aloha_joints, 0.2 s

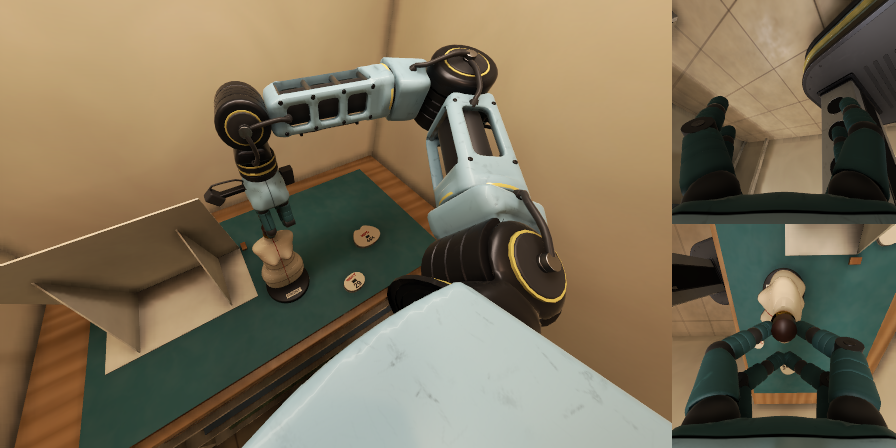R joints 115 54 -105 120 -74 88 -101, 400 -181 1122, 0 0 -100, 97 -26 0, 18, tips 19 -17 130, 19 17 131, -19 5 126, -19 -6 126. L joints -8 19 -81 22 -85 21 -62, -78 289 505, -42 -12 -90, 62 -76 -19, 112, tips 19 66 131, 19 -66 131, -19 -66 131, -19 66 131. Torso joints 784. Base. Head -46 50. Camera 105 -55 1479, 44 -46 -77, -72 -70 0
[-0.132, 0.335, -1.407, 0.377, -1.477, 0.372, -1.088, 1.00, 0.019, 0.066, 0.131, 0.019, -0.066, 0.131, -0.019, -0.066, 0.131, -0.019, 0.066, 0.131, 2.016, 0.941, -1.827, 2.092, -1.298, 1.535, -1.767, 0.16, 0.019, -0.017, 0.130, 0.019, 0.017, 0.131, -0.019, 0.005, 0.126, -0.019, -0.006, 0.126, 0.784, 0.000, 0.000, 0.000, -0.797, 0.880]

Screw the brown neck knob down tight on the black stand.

[-0.132, 0.328, -1.400, 0.364, -1.471, 0.374, -1.103, 1.00, 0.019, 0.066, 0.131, 0.019, -0.066, 0.131, -0.019, -0.066, 0.131, -0.019, 0.066, 0.131, 2.062, 0.927, -1.867, 2.125, -1.274, 1.510, -1.054, 0.03, 0.019, 0.002, 0.122, 0.019, -0.011, 0.117, -0.019, -0.009, 0.118, -0.019, 0.009, 0.118, 0.784, 0.000, 0.000, 0.000, -0.797, 0.880]
